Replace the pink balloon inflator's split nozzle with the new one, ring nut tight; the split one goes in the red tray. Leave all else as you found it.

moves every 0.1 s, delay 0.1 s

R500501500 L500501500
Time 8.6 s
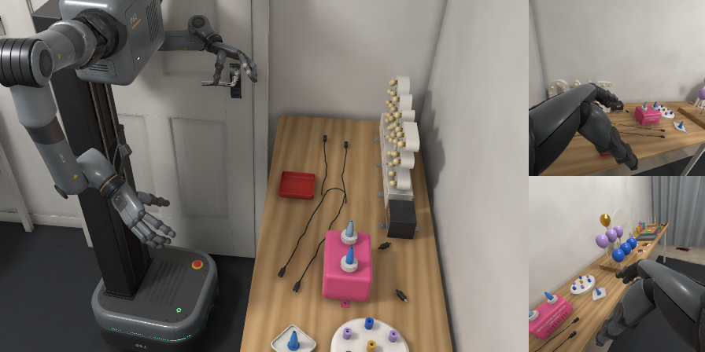C541 R440745487576563515519501402096t517487622i529606624m506607625r482607621e384636483 L477730624509565425403522507096t517513622i529394624m506393625r482393621e362713663

R500503500 L500503500
R500508500e501506500 L500508500e500507500
R500515500e503513501 L500515500e500516500
R500521500e502519500 L500521500e500521500
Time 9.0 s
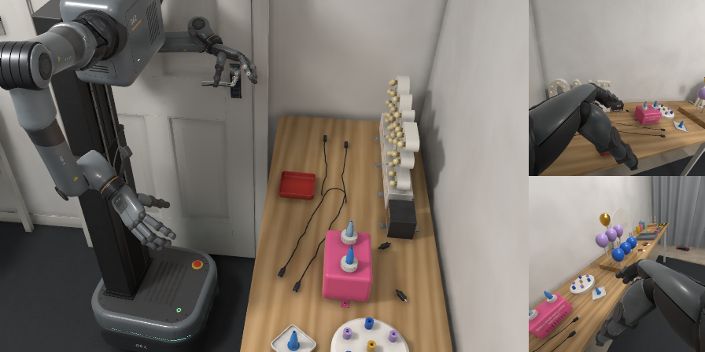C541 R440748487576563515519501402096t517487622i529606624m506607625r482607621e383638483 L477732624509565425403522507096t517513622i529394624m506393625r482393621e362714663

R501526500e496525499 L500526500e500521500
R500528500e494527498 L500527500e500521500
R500524500e499523500 L500524500e500521500
R500521500e502519500 L500521500e500521500
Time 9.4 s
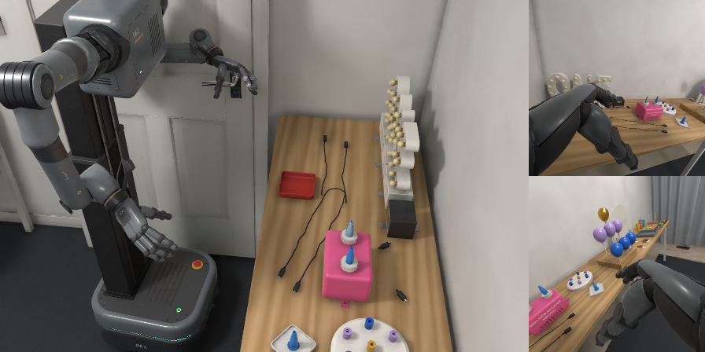C541 R441759487576563515519501402096t517487622i529606624m506607625r482607621e382649482 L477743624509565425403522507096t517513622i529394623m506393625r482393621e362723663

R500520501e502518501 L500521501e500520500
R500522501e500520500 L500522501e500520500
R500521500e502519500 L500521500e500520500
R500521500e502518500 L500520499e500520500
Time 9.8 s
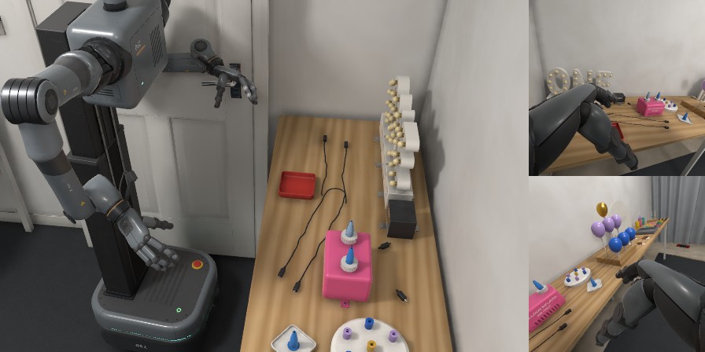C541 R441768487576563515519501402096t517487622i529606624m506607625r482607621e382658482 L477752625509565425403522507096t517513622i529394624m506393625r482393621e362732662

R500521500e501519500 L500521500e500520500
R500520500e502518501 L500521500e500520500
R500518500e506514502 L500518500e500520501
R500513500e510509503 L500512501e500519501
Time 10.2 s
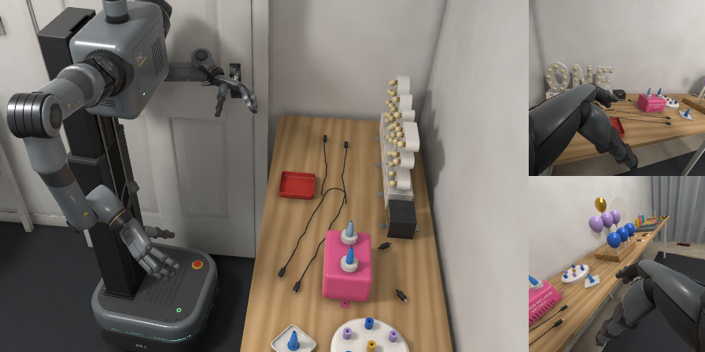C541 R441776487576563515519501402096t517487622i529606624m506607625r482607621e382666482 L477761624509565425403522507096t517513622i529394624m506393625r482393621e362741662

L500506501
hold
hold
hold
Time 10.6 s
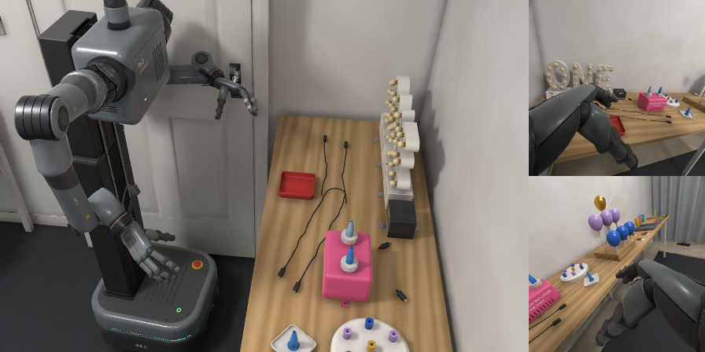C541 R441778487576563515519501402096t517487622i529606624m506607625r482607621e384669483 L477763625509565425403522507096t517513622i529394623m506393625r482393621e362745663

hold
B500500499
B503500493
B509500481
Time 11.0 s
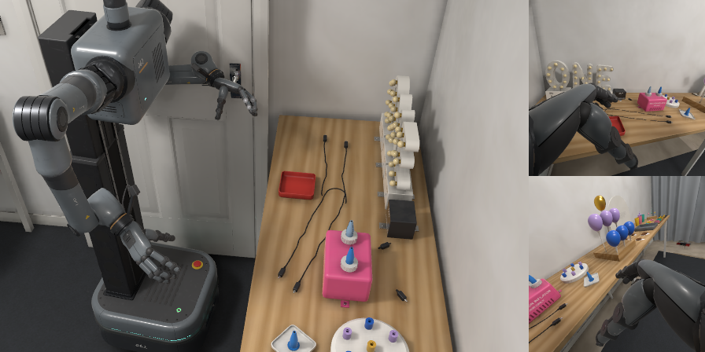C541 R440778486576563515519501402096t517487622i529606624m506607625r482607621e384669483 L477763624509565425403522507096t517513622i529394623m506393625r482393621e362745663

R500502500 B516500467
L502502498 B521499454
B526499443
R500502499 B530498435
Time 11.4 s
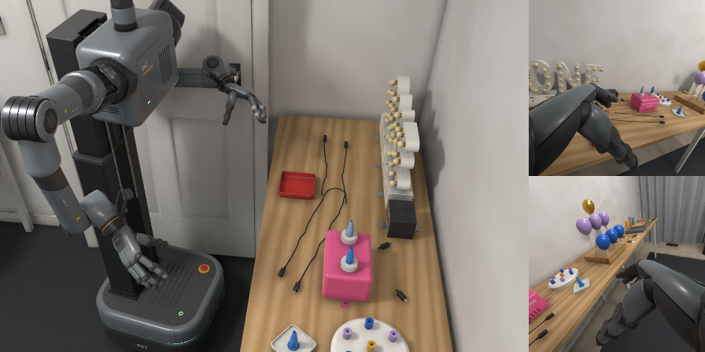C541 R434778480577563507508501400096t517487622i529606623m506607625r482607621e379669482 L485763612501565424404522517096t517513622i529394623m506393625r482393621e373745663

B534498430
B535498426
B535497426
L500501499 B535497425
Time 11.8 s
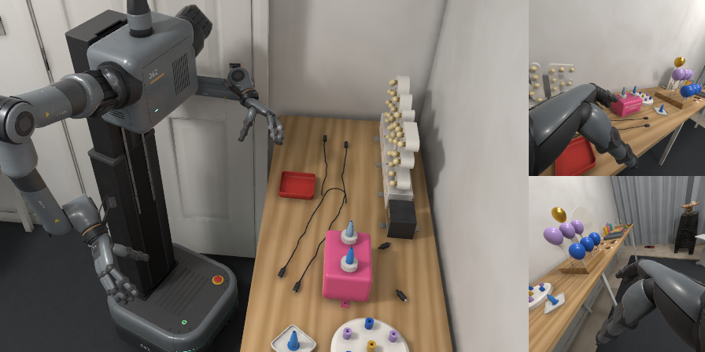C541 R419778468577563490487501401096t517487622i529606624m506607625r482607621e367669482 L498763587485565426410522537096t517513622i529394623m506393625r482393621e398745660

B534497430
R499501500 B531498438
B526498447
L500501501 B521499457
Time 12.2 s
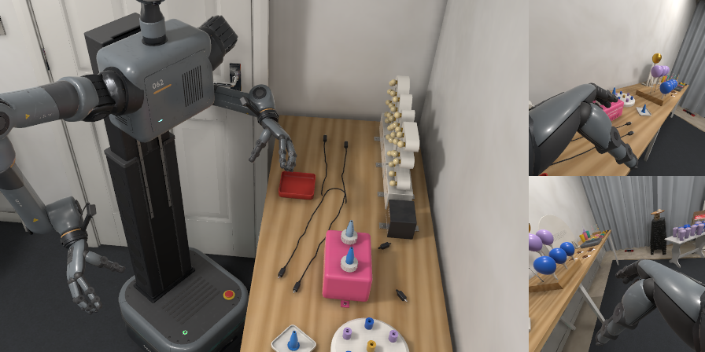C541 R403778459573563474467501406096t517487622i529606623m506607625r482607621e354669485 L505763559470565431420521555096t517513622i529394623m506393625r482393621e423745652

B516499468
R500501501 B510499480
L500501502 B505499493
B510500511
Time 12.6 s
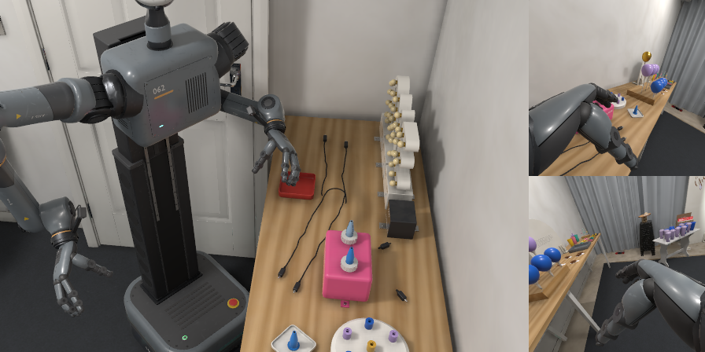C541 R396778457571563468458501409096t517487622i529606623m506607625r482607621e348669487 L506763547464565434425521562096t517513622i529394624m506393625r482393621e435745646

B525500530
R504502498 L502502499 B540501547
R508503494 B549502559
B552503563
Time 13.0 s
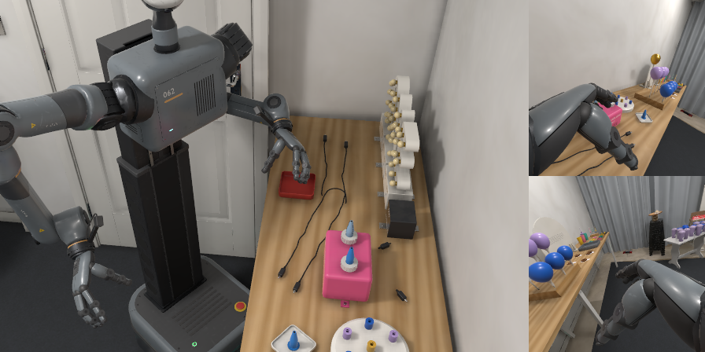C541 R416778447574562474467500406096t517487622i529606623m506607625r482607621e362669475 L517762547471565430419522555096t517513622i529394624m506393625r482393621e437745639

L503502500 B548503557
B537502543
B521501525
hold
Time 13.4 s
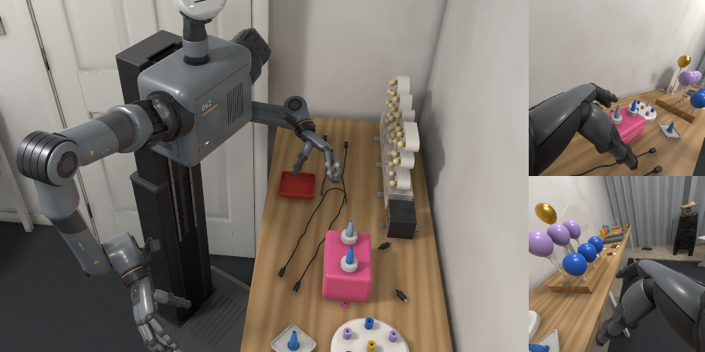C541 R453778433576563487482501402096t517487622i529606623m506607625r482607621e396669452 L537763548481565427412521542096t517513622i529394623m506393625r482393621e443745627

R493500502 L494499501
R495501501
hold
hold
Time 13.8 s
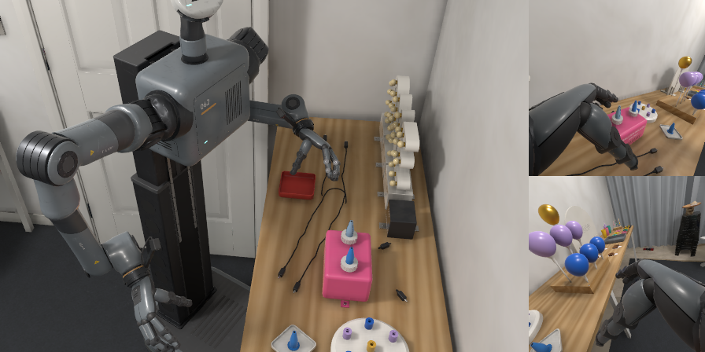C541 R452778433577563487482501402096t517487622i529606623m506607625r482607621e399669450 L536762549482565427412522542096t517513622i529394623m506393625r482393621e443745626

hold
hold
hold
hold
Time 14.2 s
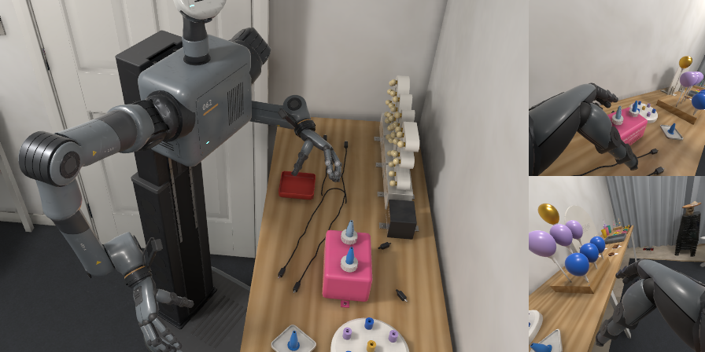C541 R452778433577563487482501402096t517487622i529606623m506607625r482607621e398669450 L537763548481565427412522542096t517513622i529394623m506393625r482393621e443745626

hold
R503503502501501496500t500504501i500496501m500495500r500495500 L505504498503502497500t500496501i500504501m500505500r500505500e510504511
R505505505503503491500t500510502i499490501m500489500r501490500 L509506497506504493500t500490502i499510501m500511500r501511500e523508524
R508508509505505484500t500511501i499489501m500488500r501488500 L515510494510507488500t500489501i499511501m500512500r501512500e539512534
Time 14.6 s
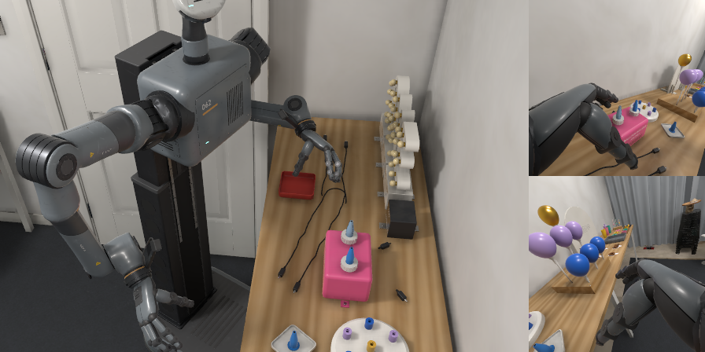C541 R453779434579560486481503402096t517489623i529604624m506605625r482604621e397670450 L538763548482568429413523544096t517511623i529396624m506395625r482396621e445746627

R512510513507507477500t500512501i499488500m500488500r501489500 L521514491514509482500i499511500m500511500r501511500e546516526
R516512515511508471500t500512500i499488500m500488500r501488500 L528518489517510475500t500496500i500505500m500505500r500505500e542518510
R519511515514508468500t500512500i499489500m500488500r501488500 L531521487517509471500i500501500m500501500r500503500e533517498
R520509514517507469500t500505500i500498500m500499500r501494500 L532522487512508468500t500491501i500503500m500502500e526511500
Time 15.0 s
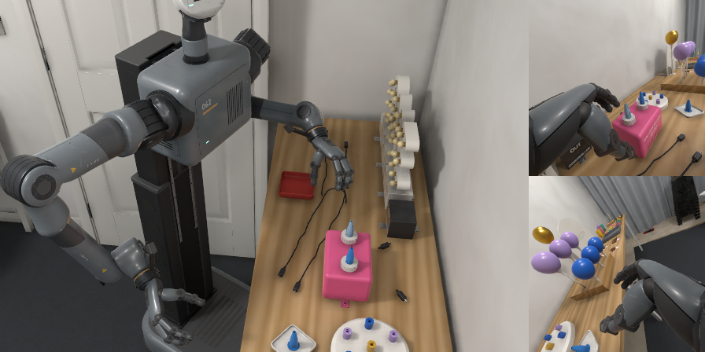C541 R460781439594529483476524406068t517504624i527588625m506589625r484589621e383688455 L549770544498585447430536561076t517501623i528408625m506407625r483408621e463753637

R520506514519505470500t500516499i499492500m500496500r500496500 L532521489505508468500t500497500i500501500r500501500e525504509
R517503513518503475500t500502500i500498500r500498500 L529516493498506474500t500495500i500503500m500502500e527499516
R514501511515502480500t500509500i500493500m500495500 L526511498493505481500t500502500i500499500e522499512
R513500509514502482500t500496500i500501500m500498500 L525511500492504485500e507508490
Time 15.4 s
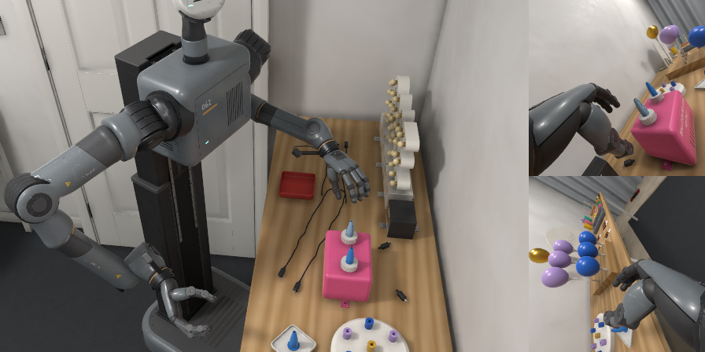C541 R468781444597493479486556418052t517515624i527581625m506584625r484583621e376705462 L563777540528582450457558570070t517496624i528410625m506409625r483408621e475755640

R514499509518501480500 L532507498487502489500t500502500i500499500e498519463
R517498509523501476500 L540500494480501494500e508523455
R519497510526500474500 L543492490478497503500e522516469
R521495512526500473500t500499500 L541487488479490512500e526509485
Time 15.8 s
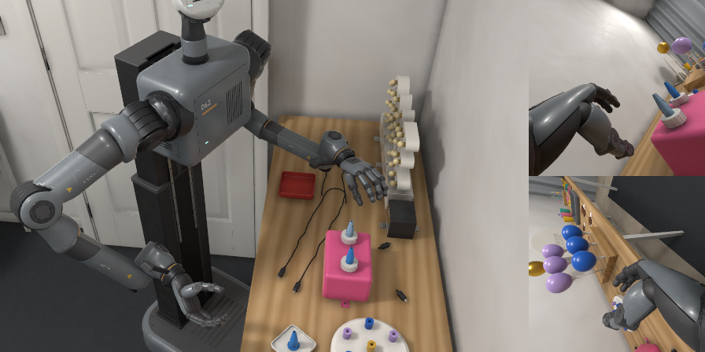C541 R474779448590468471508579439054t517512624i527582625m506583625r484583621e376712463 L578777538535563431467577554072t517498624i528409625m506409625r483408621e479762629

R521495512527500474500 L533483485484483518500e518505492
R520495511528499475500 L523482482490477521500e513502498
R517496509526499478500 L511480481497476519500
R514499506522499482500 L502481484503479515500
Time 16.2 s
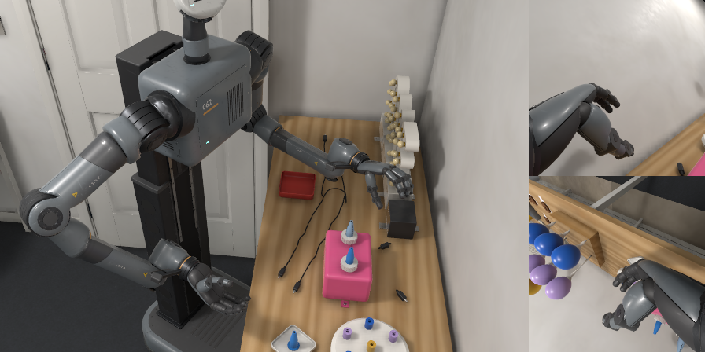C541 R483776453574451455542587474055t517511624i527582625m506583625r484583621e378719464 L592770530538558428436573525072t517498624i528409625m506409625r483408621e488764624

R514499506520499485500 L499485489506481512500e554483528
R515499507521499485500 L495487490510482514500e548489505
R516501507524500483500 L487486487516484516500e543497482
R517503506527500482500 L477487483522488518500e537503464
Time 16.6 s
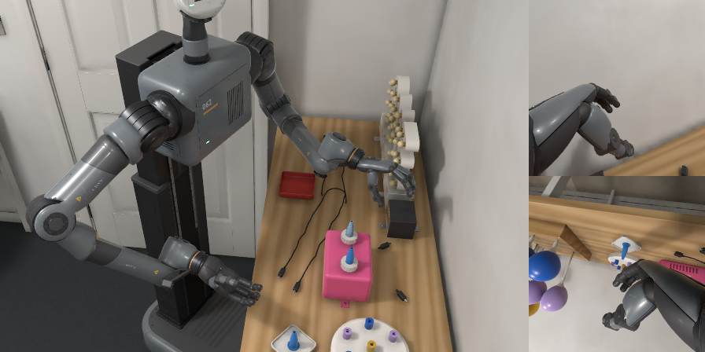C541 R489775455562451439563578502055t517511624i527582625m506583625r484583621e381723464 L591763525542574447417555511072t517498624i528409625m506409625r483408621e509759633

R519504506529499481500 L467493483525494520500e530506453
R520503506531499481500 L462500484524500520500e522505452
R521503507532500482500 L462509487522504518500e514503458
R521503508533501483500 L465514490518506516500e508502466
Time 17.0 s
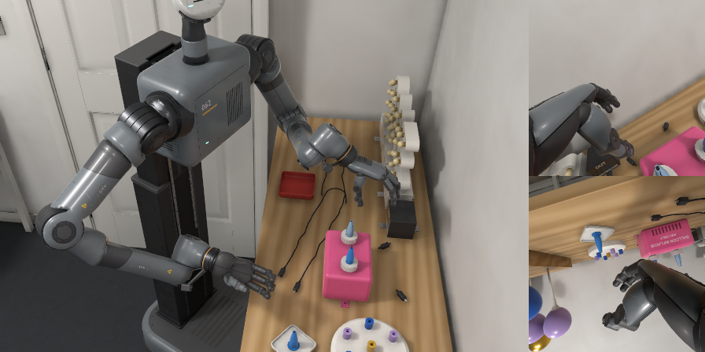C541 R497777457550467420582549531055t517511624i527582625m506583625r484583621e384730465 L576762519521596479405525519072t517498624i528409625m506409625r483409621e522761616

R521503508533501483500 L471516492514505513500e503502475
R521502507533501484500 L478514493510504510500
R521501505534501486500 L486510495507503507500
R521499506535502488500 L493507498504510504500
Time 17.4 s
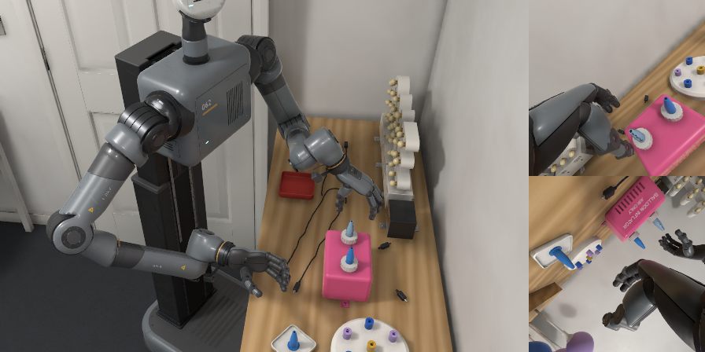C541 R506778459545498410589507544055t517511624i527582625m506583625r484583621e388735466 L564768516502600498404503528072t517498624i528409625m506409625r483409621e524761605

R522497507536503490500e507506500 L498504500501529502500
R521494507536502492500e506504499 L500502501500545501500
R520491507536502495500e504503499 L500501502499551500500
R520489506537502498500e505502497 L500501501498552500500
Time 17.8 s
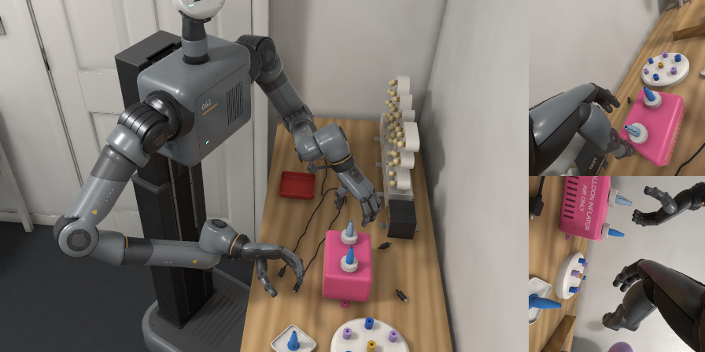C541 R515778462544540419589472535055t517511624i527582625m506583625r484583621e391738466 L563769516500600501428499570072t517498624i528409625m506409625r483409621e527759612

R519486505537501501500e509497490 L500500500498552501500
R517485505536501503500e512490482 L501500500499552501500
R516485506534502505500e517484475 L501500500499552501500e529476501
R514486506531502506500 L502500500499552501500
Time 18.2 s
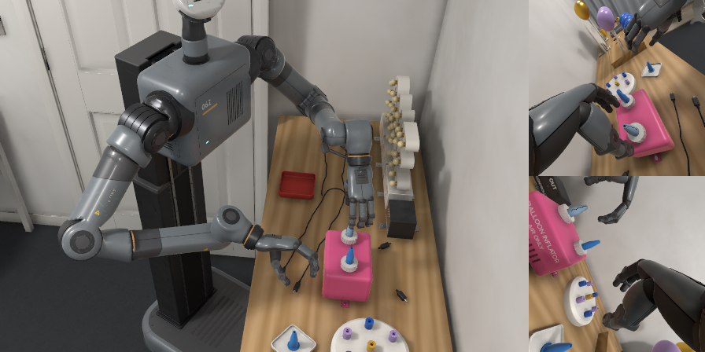C541 R523772466542577452590460514055t517511624i527582625m506583625r484583621e395737462 L562770516500600501499499600072t517498624i528409625m506409625r483409621e538749622

R512487505527502507500 L502500500499552501500
R509489504521502506500 L501500500499552501500
R505493503514501504500 L501500500499552501500e521484465
R503497502509501502500 L501500500499544501500
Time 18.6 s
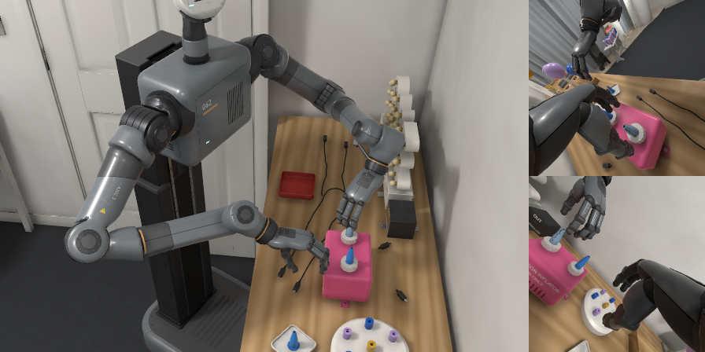C541 R528767469533593482594466498055t517511624i527582625m506583625r484583621e402730452 L563769516501600501570499571072t517498624i528409625m506409625r483409621e550740614

L500500499499524501500
hold
hold
hold
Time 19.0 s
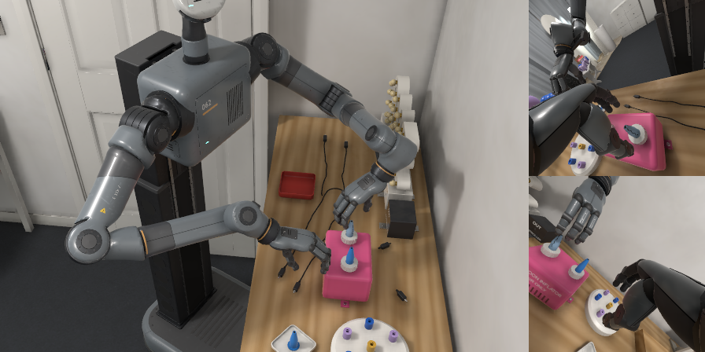C541 R528767470532594487594467495055t517511624i527582625m506583625r484583621e404728451 L563769516500600499589501546072t517498624i528409625m506409625r483409621e554737605

hold
hold
R500502499 L500502500
R499502499 L500502500
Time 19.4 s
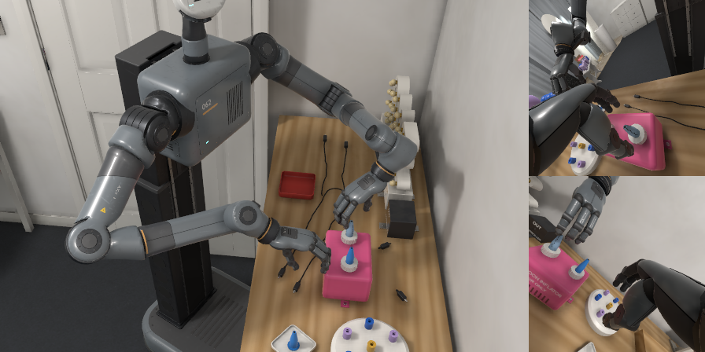C541 R528767470532594487594467495055t517511624i527582625m506583625r484583621e404728451 L563769516500600500588501547072t517498624i528409625m506409625r483409621e554737605

hold
R500501500
hold
Li500501500m500502500r500502500
L500505500500503500500t500494500i500505500m500505500r500505500
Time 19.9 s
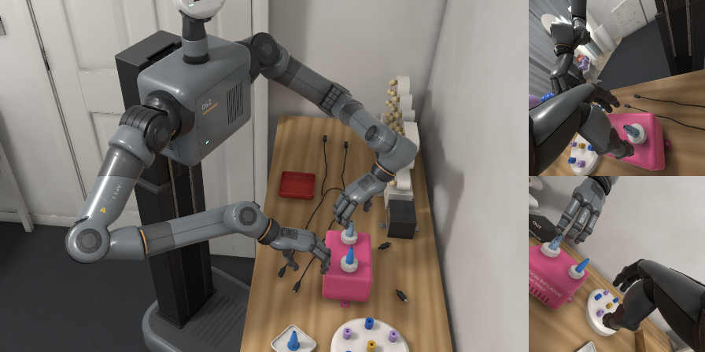C541 R528767470532594487594467495055t517511624i527582625m506583625r484583621e403728451 L563769516500600500588500547072t517498624i528409625m506409625r483409621e554737605

L500509500500508500500t500491500
L499516499500515500500t500496500i500505500m500505500r500505500
L498523498500521499500t500497500i500505500m500505500r500505500
L499528497500525499500t500501500i500501500m500501500
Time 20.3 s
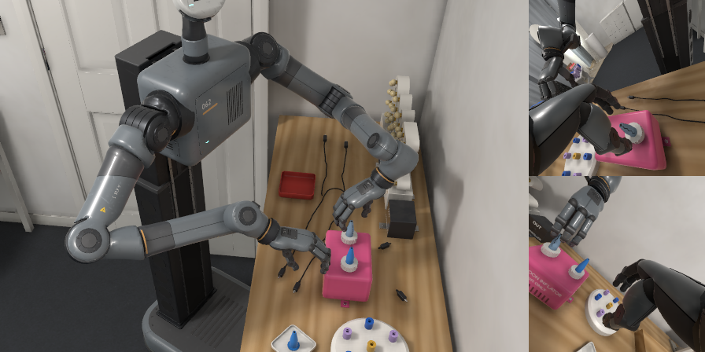C541 R528767470532594487594467495055t517511624i527582625m506583625r484583621e404728451 L562774516500600500595500531060t517491624i527414625m506415625r484414621e554737602

L499529497500526500500t500493500i500503500m500501500r500503500e504494476
L498527499500525500500t500501500i500501500m500501500r500501500e507489479
L499523500500523500500t500498500i500502500r500501500e504491480
L500518500500520500500t500489499i499508500m500506500e503492482
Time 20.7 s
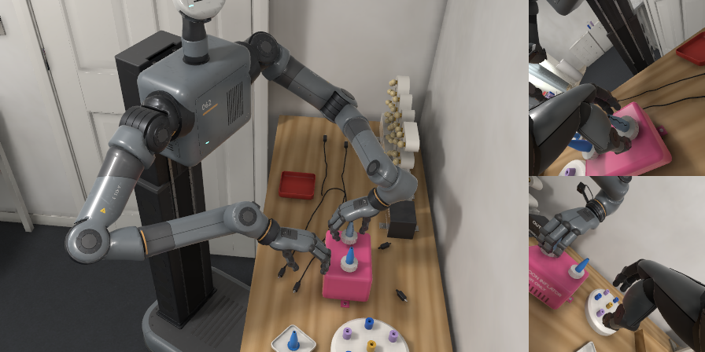C541 R528767470532594487594467495055t517511624i527582625m506583625r484583621e403728451 L562786515500600500600500494056t517489624i527417625m506417625r484417621e556734592

L499515500500517500500t500499500i500501500m500501500e504490486
L500511500500512499500e503492490
L500507500500508500500t500502500i500502500m500502500r500502500
L500504500500504500500t500501500i499509500m500508500r501507500
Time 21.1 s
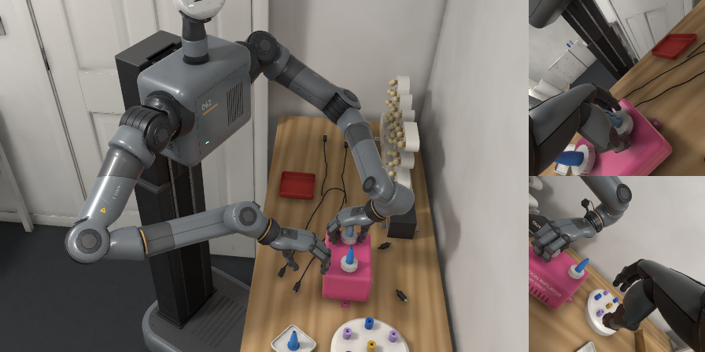C541 R528767470532594487594467495055t517511624i527582625m506583625r484583621e404728451 L562792514500600500596500471052t517487624i527419625m506418625r484418621e557731586

Lt500501500i499512500m500512500r501512500
Lt500497500i500501500m500501500r501508500
Lt500486498i500504499m500500499r500505500
Lt502473495i499510497m500502498r500501500
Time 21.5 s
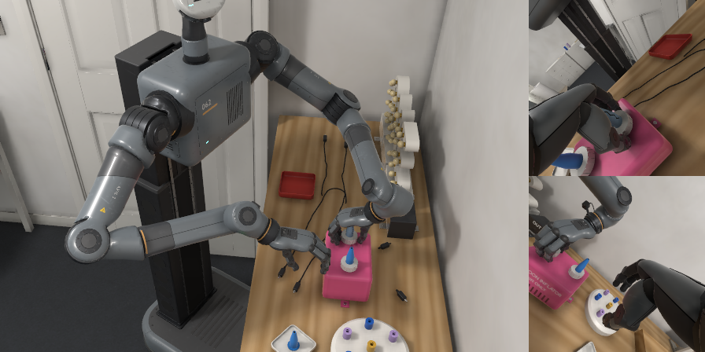C541 R528767470532594487594467495055t517511624i527582625m506583625r484583621e404728451 L562792515500600500595500469043t517486624i526426625m506426625r485428621e557731585

Lt503465489i499518495m500508497
Lt503468490
Lt504467490i498522494m500509498r500503500
Lt505468490i498523494r500504500
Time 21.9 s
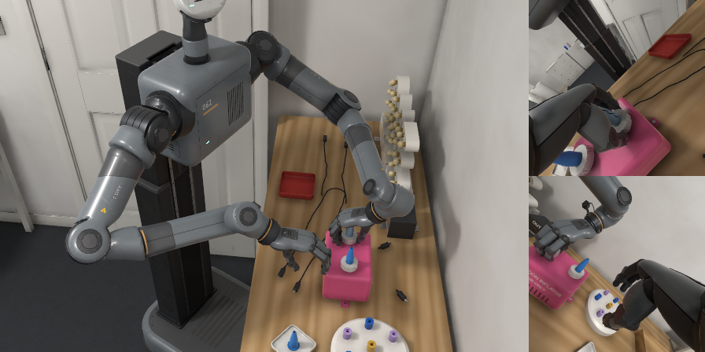C541 R528767470532594487594467495055t517511624i527582625m506583625r484583621e404728451 L562792514500600500595500469035t515479623i526426625m506428623r485429621e557730585

hold
hold
L499500501500478500500
L499500501500455500500
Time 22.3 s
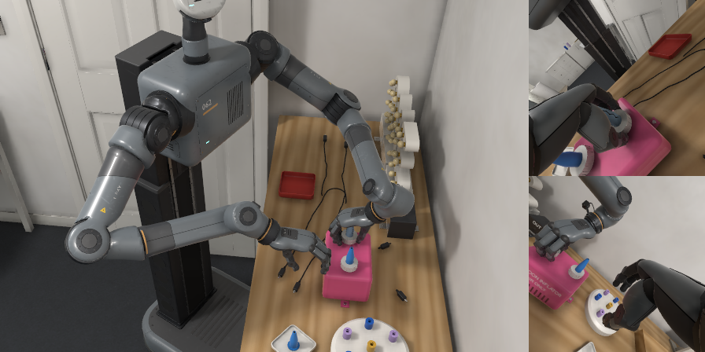C541 R528767470532594487594467495055t517511624i527582625m506583625r484583621e404728451 L562792514501600500596499473035t515479623i526427625m506429624r486432621e557730585

L499500501500447500500t506470491i498520495m500507499
L498501501500446500500i498519495
L498501500500445500500t506472492m500506498
L497501500500446500500t506473492i498518495m500506498
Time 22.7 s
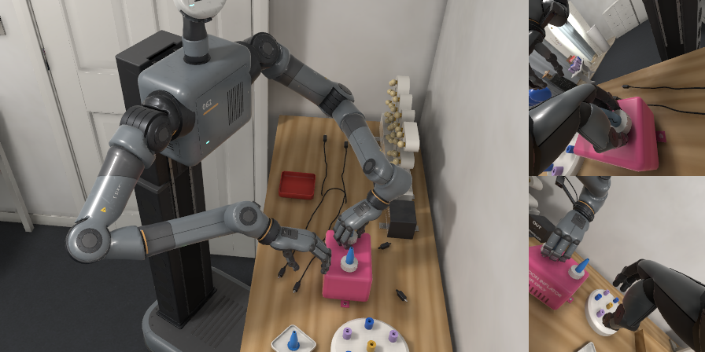C541 R528767470532594487594467495055t517511624i527582625m506583625r484583621e403728451 L563792515501600501587499550035t515480623i526427625m506429624r486432621e555736603

R499501500 L497501500500446500500t506474493i499517496
L497501500500446500500m500505499
L496501499500446500500t507473493
L496501498500446499500e463529515
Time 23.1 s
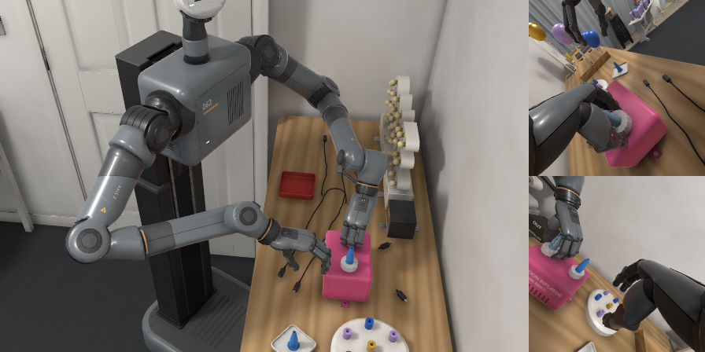C541 R528767470532594487594467495055t517511624i527582625m506583625r484583621e404728451 L563792515500600501523499597035t515480623i526427624m506429624r486432621e547741621

L496500498500446499500e455536501
L496500497500446500500e453537487
L496500496500445500500e455534475
L497499496500445499500e460529466
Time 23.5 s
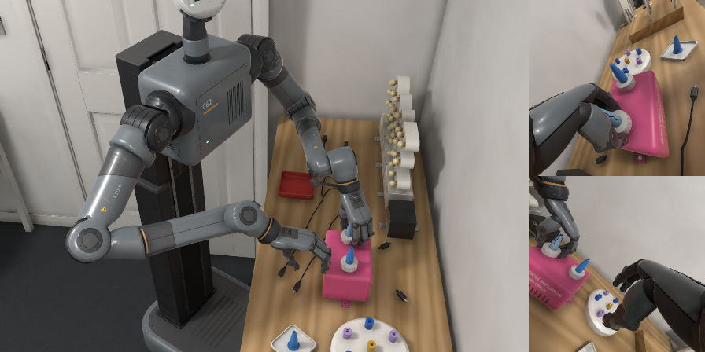C541 R528767470532594487594467496055t517511624i527582625m506583625r484583621e404728451 L563792516499600501445499583036t515480623i526427625m506429624r486432621e529755623

L497499495501446499500e466523457
R499501498 L498499495501446499500e472516451
L498499495501446499500e487507450
L498499494500446499500t508474493e493501448
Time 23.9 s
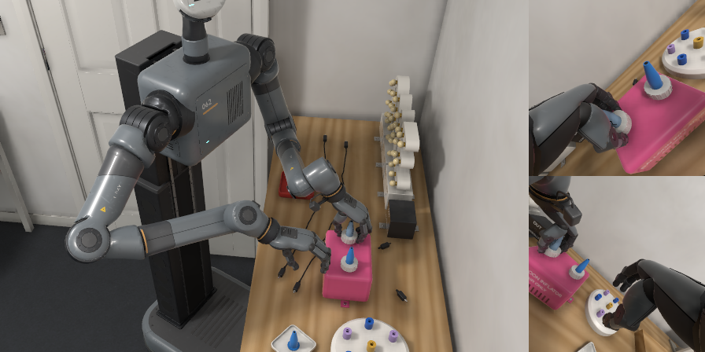C541 R528767470532594487594467496055t517511624i527582625m506583625r484583621e404728450 L563792516499600500401499516036t515480623i526427625m506429624r486432621e514765607

L499498494500446500500e489498443
L499498494500450500500e491494446
L499498494501469499500e498494466
L500498494500489500500
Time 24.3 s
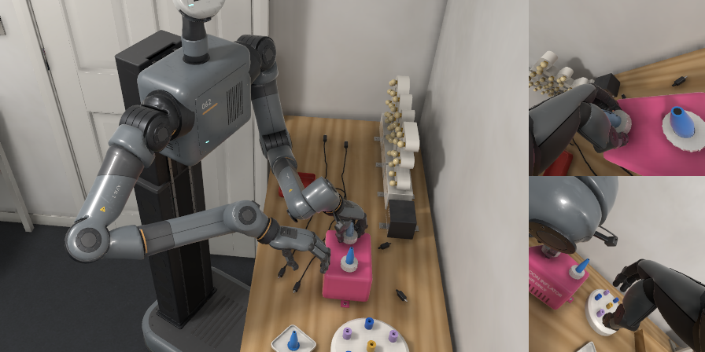C541 R528767470532594487594467495055t517511624i527582625m506583625r484583621e403728451 L562792516500600500417500445036t516479623i526426625m506428624r486432621e509765586

hold
Lt508475493m500507497
L501499495t506481496i499514497m500505498
R501502499 L501499496500500500500t502493499i500505499m500502499
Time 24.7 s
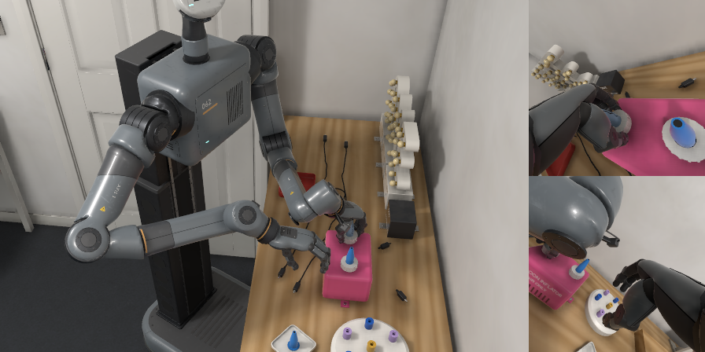C541 R528767470532594487594467496055t517511624i527582625m506583625r484583621e403728451 L562792516499600500419499441036t516479623i526426625m506428624r486432621e509764583

L501500497500499500500t500501500i500499500m500499501r500499500
Lt500501500i500499500m500498501r500498500
R500502499 L501500497t500502500i500498500m500498500r500497500
L500501498499506500500t500502500i500498500m500498500r500497500
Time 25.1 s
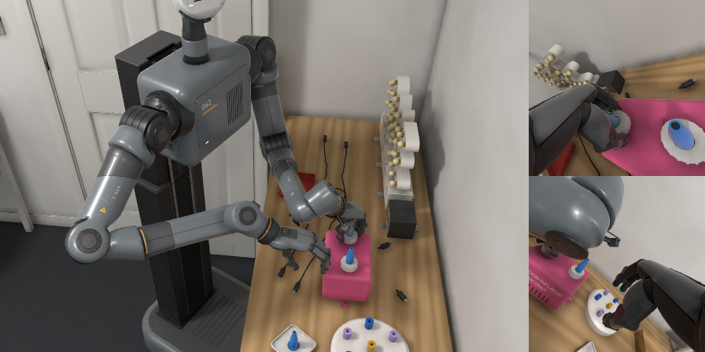C541 R528767470532594487594467495055t517511624i527582625m506583625r484583621e404728451 L562792516499600500420500440040t515481623i526424625m506425625r485431621e509764582

L500501499499514500500t501506500i501495500m500495500r499493500
L500502501500530500500t501506500i501495500m500493500r499489500
L500502501500545500500i500497500m500493500r499491500e516502547
L499502502500551500500t501502500m500498500
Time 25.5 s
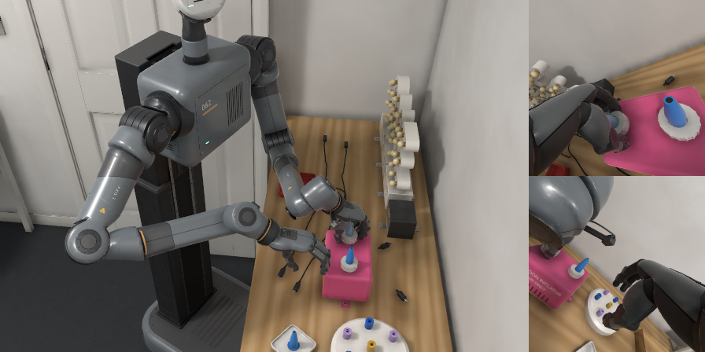C541 R528767469532594487594467495055t517511624i527582625m506583625r484583621e403728451 L562792515499600500405499470051t516487623i527419625m506419625r485422621e511765589

L499502502499552500500t501500500m500501500
L499502501499553501500e525487551
L500501500499553501500
L500501500499553501500m500501500
